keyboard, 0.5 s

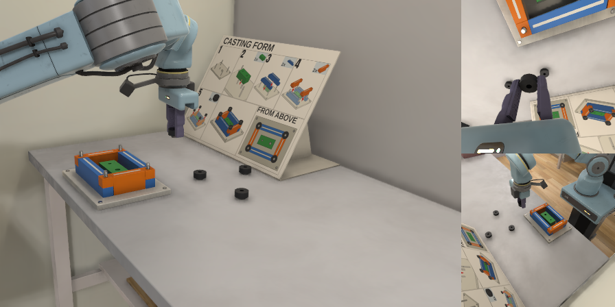R -112 261 951, 0 100 0, -52 0 86, 27. Camera 390, 1 31 95, 100 -4 0

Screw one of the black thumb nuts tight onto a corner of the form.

> d10 r8 w4 i4 e5 l12 x27
